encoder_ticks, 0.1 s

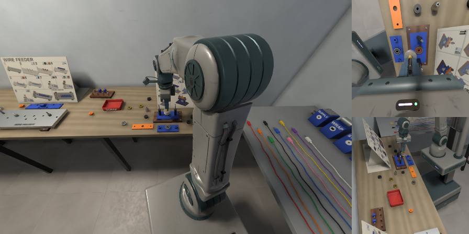R joints -2 5 0 110 0 65 -71, 467 9 133, 0 0 -100, 95 -31 0, 9. Torso joints 344. Camera -1 123 556, 64 -23 -73, -33 -94 0
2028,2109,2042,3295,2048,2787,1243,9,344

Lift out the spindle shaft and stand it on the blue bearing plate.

2015,2052,2053,3394,2047,2747,1267,0,345
